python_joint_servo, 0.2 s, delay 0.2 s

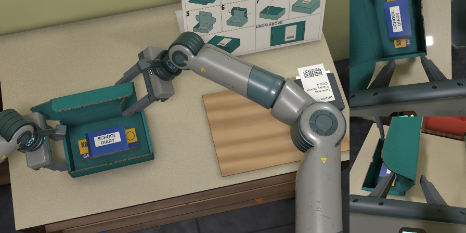R joints 93 23 -92 72 -58 61 -50, 722 20 139, -1 64 -77, 100 3 0, 74. L joints 105 43 -110 98 -74 71 -39, 629 219 82, 0 -18 -98, -100 -2 0, 74. Torso joints 585. Base. Camera 255 -6 1324, 31 -7 -95, -22 -97 0
right.servo_j([1.621, 0.404, -1.609, 1.261, -1.012, 1.073, -0.877])
right.gripper.move(0.074)
left.servo_j([1.833, 0.750, -1.919, 1.712, -1.289, 1.231, -0.673])
left.gripper.move(0.074)
torso.move(0.585)
base.move(0.000, 0.000, 0.000)

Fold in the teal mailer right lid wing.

right.servo_j([1.660, 0.497, -1.635, 1.367, -1.038, 1.106, -0.828])
left.servo_j([1.826, 0.748, -1.928, 1.718, -1.306, 1.221, -0.662])
left.gripper.move(0.075)
